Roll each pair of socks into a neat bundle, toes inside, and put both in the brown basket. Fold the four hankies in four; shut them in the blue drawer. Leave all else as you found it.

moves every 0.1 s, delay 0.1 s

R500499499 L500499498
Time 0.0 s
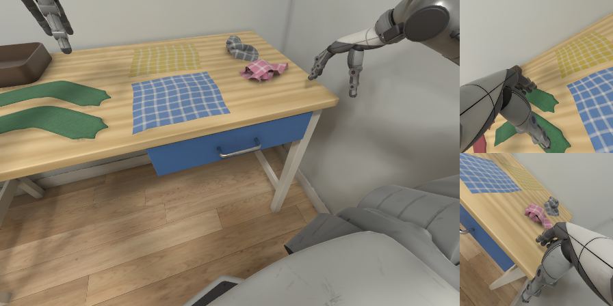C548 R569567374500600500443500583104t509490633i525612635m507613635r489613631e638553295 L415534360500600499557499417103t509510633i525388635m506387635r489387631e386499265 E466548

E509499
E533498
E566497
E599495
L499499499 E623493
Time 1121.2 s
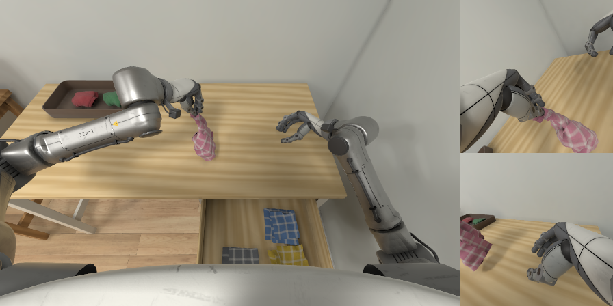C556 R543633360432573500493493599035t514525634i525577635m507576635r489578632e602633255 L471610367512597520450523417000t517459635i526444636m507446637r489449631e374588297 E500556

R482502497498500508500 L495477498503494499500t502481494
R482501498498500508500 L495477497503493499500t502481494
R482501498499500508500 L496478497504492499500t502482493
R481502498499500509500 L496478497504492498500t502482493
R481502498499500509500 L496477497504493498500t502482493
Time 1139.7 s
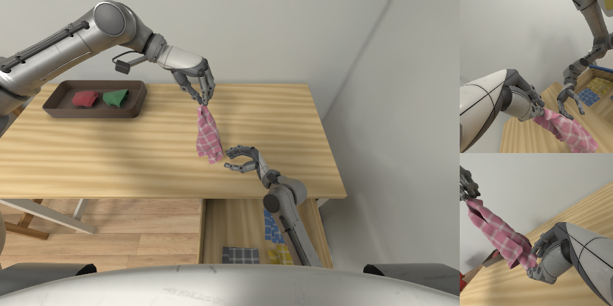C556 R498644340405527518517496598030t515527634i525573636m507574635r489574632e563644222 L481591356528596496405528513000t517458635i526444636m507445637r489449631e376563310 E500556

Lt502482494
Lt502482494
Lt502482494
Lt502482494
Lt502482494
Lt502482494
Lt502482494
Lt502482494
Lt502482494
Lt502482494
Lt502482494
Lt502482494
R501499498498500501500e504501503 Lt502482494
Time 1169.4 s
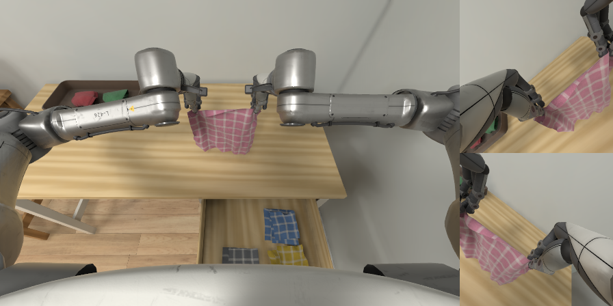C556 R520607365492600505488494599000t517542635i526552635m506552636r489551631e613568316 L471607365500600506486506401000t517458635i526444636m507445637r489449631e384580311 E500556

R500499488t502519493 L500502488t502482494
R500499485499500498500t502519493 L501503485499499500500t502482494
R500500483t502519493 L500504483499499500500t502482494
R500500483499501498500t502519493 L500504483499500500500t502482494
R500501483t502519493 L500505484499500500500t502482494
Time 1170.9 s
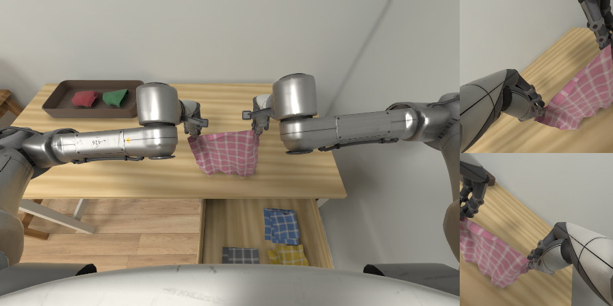C556 R520614350497600498488502599000t517542635i526552635m506552636r489551631e613572315 L472619349500600497487497401000t517458635i526444636m507445637r489449631e383588306 E500556

R500506514498500500500t502519493 L500506514498500500500t502482494
R500505514499500500500t502519493 L500506514t502482494
R500505514499500500500t502519493 L501506514499500500500t502482494
R500506514499500500500t502519493 L500506514t502482494
R501506514t502519493 L500506514499500500500t502482494
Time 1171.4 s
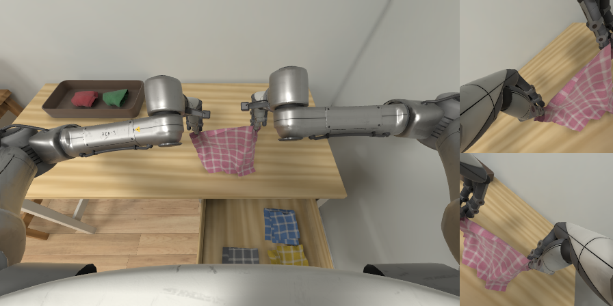C556 R520617358497600494488505599000t517542635i526552635m506552636r489551631e612572316 L472623357500600494487494401000t517458635i526444636m507445637r489449631e385588307 E500556

R500507513500500500500t502519493 L500507513t502482494
R500507513t502519493 L500507513t502482494
R500508513500500500500t502519493 L500507513500500500500t502482494
R500508512499500500500t502519493 L500508513t502482494
R500508512t502519493e496499503 L500508513t502482494
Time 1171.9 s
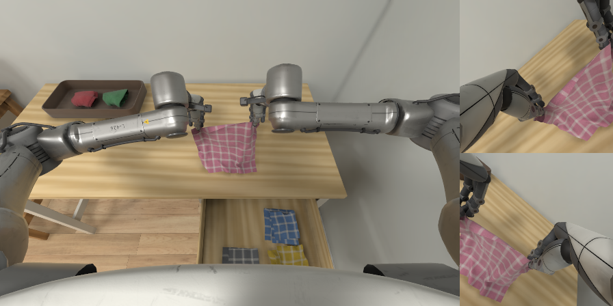C556 R520622365497600493488507599000t517542635i526552635m506552636r489551631e610574316 L472627365499600493486493401000t517458635i526444636m507445637r489449631e387588308 E500556

R501507513t502519493 L500508512500500500500t502482494
R500507513t502519493 L500508512t502482494
R500508512t502519493 L500508512t502482494e505499504
R500509512t502519493 L500508512t502482494
R500509512t502519493 L500508512t502482494
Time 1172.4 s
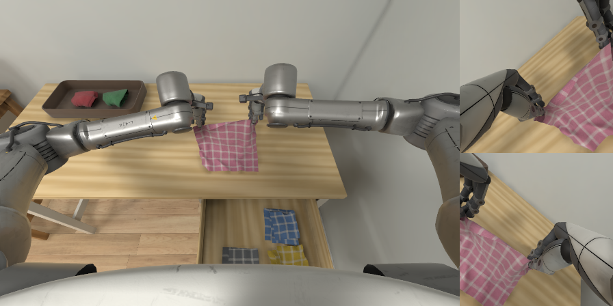C556 R520627373497600492488507599000t517542635i526552635m506552636r489551631e608575317 L472633373499600492486492401000t517458635i526444636m507445637r489449631e389589310 E500556

R500509511t502519493 L500509512t502482494
R501510511t502519493 L500509512t502482494
R500510511t502519493 L500509511t502482494
R500509511t502519493 L500509511t502482494
R500510511t502519493 L500510511t502482494
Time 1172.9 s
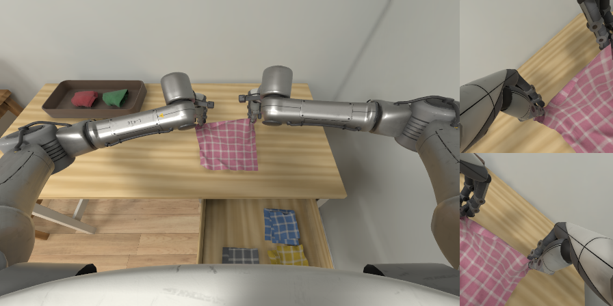C556 R520633380497600492488507599000t517542635i526552635m506552636r489551631e605577318 L472638380499600492486492401000t517458635i526444636m507445637r489449631e392590311 E500556

R500510511t502519493 L500510511t502482494
R500510511t502519493 L500510510t502482494
R500510511501500500500t502519493 L500510510501500500500t502482494
R501510510t502519493 L500510510t502482494
R500510510501500500500t502519493 L500510510t502482494
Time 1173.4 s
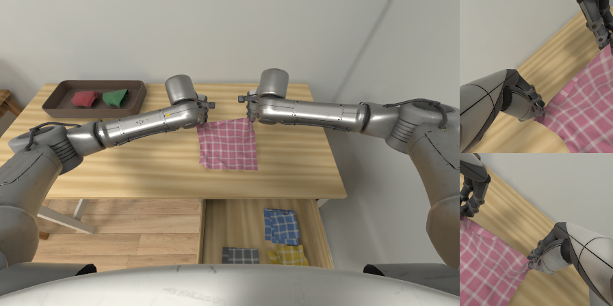C556 R520639386497600493488507599000t517542635i526552635m506552636r489551631e602580319 L472644386499600493486493401000t517458635i526444636m507445637r489449631e395592312 E500556

R500511510t502519493 L500510510501500500500t502482494
R500511509501500500500t502519493 L500510510t502482494
R500509507t502519493 L500509508501500500500t502482494
R500506505t502519493 L500506505t502482494
R501503502501500500500t502519493e497500502 Lt502482494
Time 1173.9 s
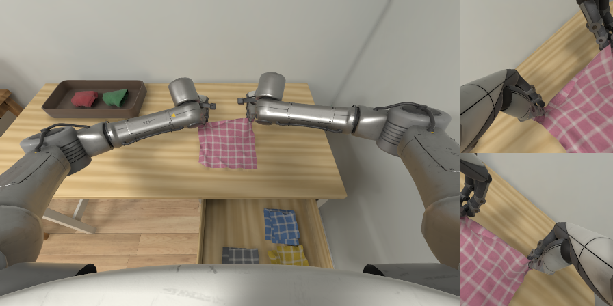C556 R520645391497600493488506599000t517542635i526552635m506552636r489551631e598583319 L472650391499600493486493401000t517458635i526444636m507445637r489449631e399594312 E500556

Rt502519493e499499501 L500500499501500500500t502482494
Rt502519493 Lt502482494
Rt502519493 Lt502482494
Rt502519493 Lt502482494
Rt502519493 Lt502482494
R500499496502500500500t502519493 L500499496502500500500t502482494
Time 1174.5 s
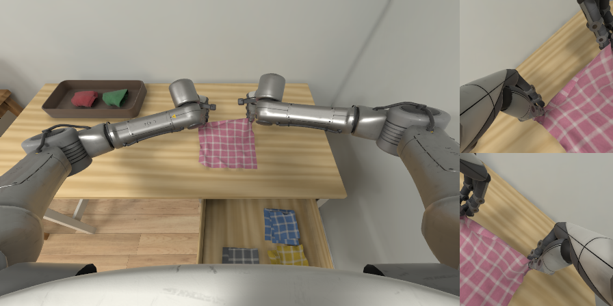C556 R520645392497600494488506599000t517542635i526552635m506552636r489551631e599582319 L472650391499600494486494401000t517458635i526444636m507445637r489449631e399595312 E500556

R500499492504500501500t502519493 L500499493504500499500t502482494
R500500487506500501500t502519493 L500499489506500499500t502482494e493505492
R500500484508500501500t502519493 L500499486508500499500t502482494
R500501483509500501500t502519493 L500500485508500499500t502482494
R501502483508500501500t502519493 L500501485508500499500t502482494
